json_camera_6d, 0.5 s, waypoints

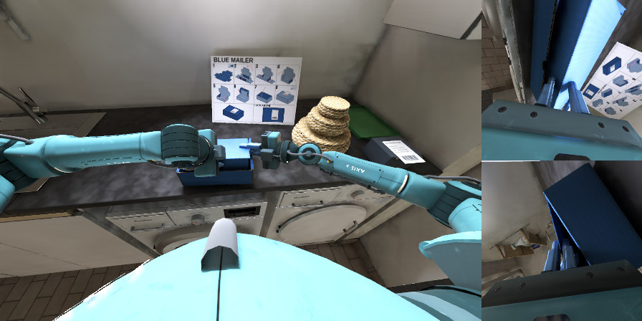R 10 -42 547, -89 -11 45, 11 89 44, 6. L -67 -6 493, 19 11 98, -7 -99 12, 28. Base. Head -5 47. Camera 480, 0 -68 -73
{"right": {"position": [0.010, -0.042, 0.547], "rotation": [0.451, -0.434, 0.780, 0.106, 0.894, 0.436], "gripper": 0.006}, "left": {"position": [-0.067, -0.006, 0.493], "rotation": [-0.979, 0.095, 0.183, -0.073, -0.990, 0.124], "gripper": 0.028}, "base": [0.000, 0.000, 0.000], "head": [-0.089, 0.821]}

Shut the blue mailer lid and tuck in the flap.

{"right": {"position": [0.011, -0.043, 0.545], "rotation": [0.439, -0.417, 0.796, 0.093, 0.902, 0.421], "gripper": 0.017}, "left": {"position": [-0.066, -0.001, 0.499], "rotation": [-0.981, 0.104, 0.163, -0.075, -0.982, 0.175], "gripper": 0.042}, "base": [0.000, 0.000, 0.000], "head": [-0.090, 0.821]}
